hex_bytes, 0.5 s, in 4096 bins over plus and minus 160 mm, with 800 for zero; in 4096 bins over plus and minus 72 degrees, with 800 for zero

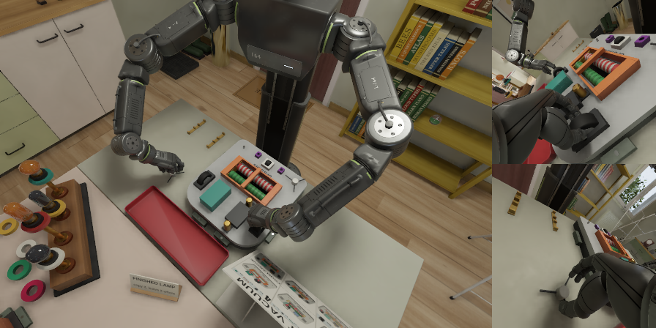R -244 773 512, 0 100 0, 98 0 19, 40, tips 12 13 104, 20 65 106, 5 65 105, -8 34 56, -18 32 50. L 75 730 296, 1 100 0, 77 -1 -64, 16, tips 14 -24 104, 22 -52 105, 9 -52 105, -9 -36 47, -19 -35 42. Base. Camera 813, 3 82 57, 100 -4 0

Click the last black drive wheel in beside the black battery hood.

7FD8048D57FD807800803800800800800800800800800800800800800800800800800800800800800800FD0800800800800800800800800800800800800800800800800800800
